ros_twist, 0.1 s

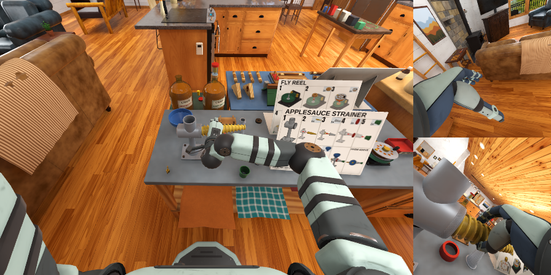R 593 -25 184, 67 1 -74, 72 -23 65, 36, tips -8 15 101, 21 61 105, 7 66 107, -8 36 47. L 407 445 571, 40 28 -87, 57 -82 0, 81, tips 13 10 103, 18 -89 104, 3 -89 105, -11 -90 102. Base. Head 0 50. Camera 132 0 679, 64 0 -77, 0 -100 0

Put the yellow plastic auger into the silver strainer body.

right_twist: {linear: {x: -0.011, y: 0.023, z: -0.012}, angular: {x: 0.14, y: 0.02, z: -0.18}}
right_gripper: {position: 0.021}
right_thumb: {thumb_x: 0.000, thumb_y: 0.000, thumb_z: 0.000}
right_index: {index_x: 0.000, index_y: 0.000, index_z: 0.000}
right_middle: {middle_x: 0.000, middle_y: 0.000, middle_z: 0.000}
right_ring: {ring_x: 0.000, ring_y: 0.000, ring_z: 0.000}
left_twist: {linear: {x: 0.000, y: 0.000, z: 0.000}, angular: {x: 0.00, y: 0.00, z: 0.00}}
left_gripper: {position: 0.081}
left_thumb: {thumb_x: 0.000, thumb_y: 0.000, thumb_z: 0.000}
left_index: {index_x: 0.000, index_y: 0.000, index_z: 0.000}
left_middle: {middle_x: 0.000, middle_y: 0.000, middle_z: 0.000}
left_ring: {ring_x: 0.000, ring_y: 0.000, ring_z: 0.000}
cmd_vel: {linear: {x: 0.000, y: 0.000}, angular: {z: 0.00}}
head: {pan: 0.00, tilt: 0.00}
